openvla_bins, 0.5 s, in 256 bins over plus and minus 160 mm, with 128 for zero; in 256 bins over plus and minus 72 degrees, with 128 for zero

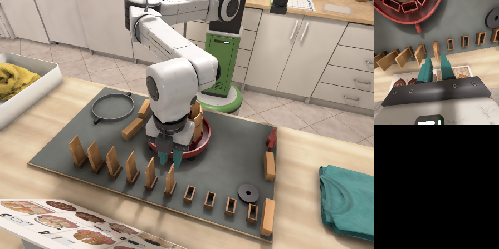R -40 86 574, -4 72 70, 95 24 -19, 24. Base. Camera 614, 5 -72 -69

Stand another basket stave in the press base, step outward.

126 149 146 128 128 128 65 128 128 128
